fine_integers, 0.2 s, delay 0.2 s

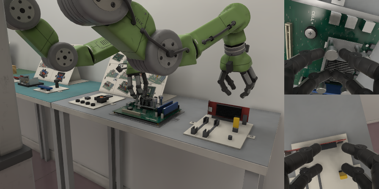R 569 -336 1020, 42 -7 -90, -17 -99 0, 30, tips 18 -23 147, 18 23 147, -18 23 147, -18 -23 147. L 516 45 956, 5 -20 -98, 98 21 0, 20, tips 20 18 145, 18 -18 146, -18 -8 145, -18 7 145. Base. Camera -232 -488 1192, 79 56 -25, 58 -82 1
56868,-33648,101971,30195,-2579,6746,2955,1843,-2261,14653,1842,2294,14677,-1842,2311,14689,-1842,-2319,14683,51566,4513,95560,18707,23086,-1928,2002,1965,1755,14462,1842,-1848,14620,-1842,-825,14498,-1842,736,14535,0,0,0

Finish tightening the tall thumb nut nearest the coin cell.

56855,-33667,101987,30189,-2579,6753,2986,1843,-2326,14645,1842,2359,14721,-1842,2351,14696,-1842,-2360,14691,52111,4635,95583,14316,25838,-1464,2043,1864,2003,14663,1842,-1713,14696,-1842,-886,14655,-1842,786,14699,6,9,2
